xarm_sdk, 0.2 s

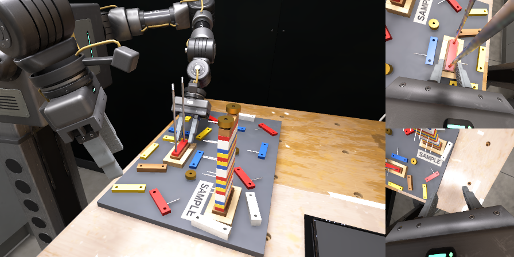R 425 -348 218, 27 13 -95, 44 -90 0, 60. L 451 -10 57, -9 -62 -78, -99 14 0, 29. Base. Camera 612 -628 436, -19 86 -48, 98 21 -1
right.set_servo_cartesian([425.0, -347.7, 218.2, 180.0, -17.3, 26.0])
right.set_gripper_position(460)
left.set_servo_cartesian([450.8, -9.9, 57.1, 180.0, -39.0, -98.3])
left.set_gripper_position(228)
base.move(0.0, 0.0, 0.0)

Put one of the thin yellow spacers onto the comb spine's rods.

right.set_servo_cartesian([424.9, -347.7, 218.2, 179.9, -17.3, 26.0])
left.set_servo_cartesian([450.7, -6.8, 59.0, 180.0, -39.0, -98.2])
left.set_gripper_position(266)
base.move(0.1, 0.0, 0.0)
